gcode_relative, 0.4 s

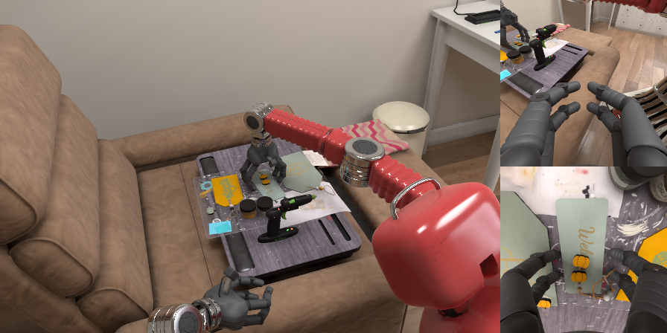R 802 -455 82, 0 0 -100, 60 80 0, 72, tips 18 -43 143, 18 45 143, -18 44 143, -18 -45 143. L 563 4 191, -23 -84 -50, -96 27 -1, 9, tips 18 13 146, 18 -13 147, -18 -13 146, -18 13 146. Camera 237 512 990, 43 -67 -60, -87 -49 -7

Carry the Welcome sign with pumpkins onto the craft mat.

T1 G91 G1 X2.4 Y-4.8 Z5.6 A-0.7 B-0.8 C0.4 S114.9
T1 M100 (thumb) 0.0 -10.8 0.2
T1 M100 (index) 0.0 12.9 1.0
T1 M100 (middle) 0.0 14.2 1.2
T1 M100 (ring) 0.0 -7.4 1.4
T2 G91 G1 X0.0 Y0.0 Z0.0 A0.0 B0.0 C0.0 S9.4
